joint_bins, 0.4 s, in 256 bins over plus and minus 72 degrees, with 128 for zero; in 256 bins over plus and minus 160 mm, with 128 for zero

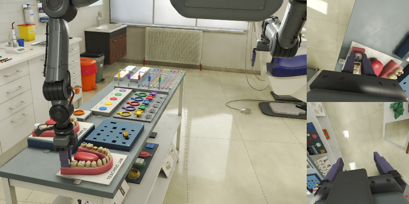R joints 32 -2 -3 69 2 -101 2, 605 -213 305, 0 0 -100, 0 -100 0, 94. L joints -34 66 -75 76 20 -8 2, -141 515 48, 0 0 -100, 98 20 0, 23. Torso joints 786. Base. Camera -1032 -28 690, 91 22 -37, 24 -97 3

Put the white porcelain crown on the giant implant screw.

128 128 128 128 128 128 128 255 128 128 128 128 128 128 128 104 128 128 128 128
